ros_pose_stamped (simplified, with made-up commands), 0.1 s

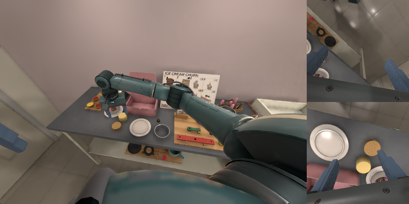R 521 -11 168, 0 -1 -100, 14 99 -1, 74. L 300 230 386, 1 -1 -100, 0 100 -1, 110. Base. Head -24 42. Camera 106 -34 584, 68 -31 -67, -41 -91 0
right_pose: {position: {x: 0.5215, y: -0.0113, z: 0.1677}, orientation: {x: -0.069, y: -0.998, z: 0.006, w: 0.001}}
right_gripper: {position: 0.0740}
left_pose: {position: {x: 0.2998, y: 0.2303, z: 0.3858}, orientation: {x: -0.001, y: 1.000, z: -0.003, w: 0.003}}
left_gripper: {position: 0.1100}
base: {forward: 0.0000, left: 0.0000, turn_left: 0.000}
head: {pan: -0.421, tilt: 0.728}

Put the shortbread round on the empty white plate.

right_pose: {position: {x: 0.5214, y: -0.0115, z: 0.1678}, orientation: {x: -0.069, y: -0.998, z: 0.006, w: 0.001}}
left_pose: {position: {x: 0.2999, y: 0.2298, z: 0.3857}, orientation: {x: -0.001, y: 1.000, z: -0.002, w: 0.002}}
base: {forward: 0.0176, left: -0.0311, turn_left: 0.081}
